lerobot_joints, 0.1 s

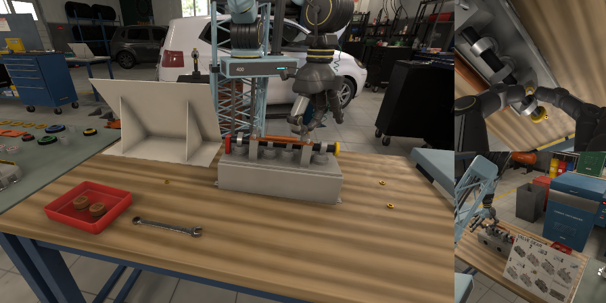R joints 30 44 42 105 -40 46 -87, 712 2 161, 0 0 -100, -49 87 0, 13, tips 0 -19 158, 30 124 157, 0 17 160, -30 124 157. Torso joints 578. Base. Camera 1221 -312 394, -87 16 -47, 18 98 0
{"j1.pos": 30.3, "j2.pos": 44.2, "j3.pos": 41.5, "j4.pos": 105.3, "j5.pos": -40.0, "j6.pos": 46.1, "j7.pos": -87.3, "grip.pos": 8, "thumb_x.pos": 0.0, "thumb_y.pos": -19.0, "thumb_z.pos": 157.7, "index_x.pos": 30.3, "index_y.pos": 124.3, "index_z.pos": 157.0, "middle_x.pos": 0.0, "middle_y.pos": 17.1, "middle_z.pos": 159.7, "ring_x.pos": -30.3, "ring_y.pos": 124.5, "ring_z.pos": 157.3, "t1.pos": 577.8, "forward.pos": 0.0, "left.pos": 0.0, "turn_left.pos": 0.0}

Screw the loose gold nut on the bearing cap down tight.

{"j1.pos": 33.4, "j2.pos": 46.1, "j3.pos": 46.2, "j4.pos": 105.6, "j5.pos": -45.1, "j6.pos": 47.9, "j7.pos": -107.0, "grip.pos": 9, "thumb_x.pos": 0.0, "thumb_y.pos": -18.4, "thumb_z.pos": 157.8, "index_x.pos": 30.3, "index_y.pos": 124.4, "index_z.pos": 156.9, "middle_x.pos": 0.0, "middle_y.pos": 16.8, "middle_z.pos": 159.6, "ring_x.pos": -30.3, "ring_y.pos": 126.3, "ring_z.pos": 156.0, "t1.pos": 577.8, "forward.pos": 0.2, "left.pos": 0.0, "turn_left.pos": 0.0}
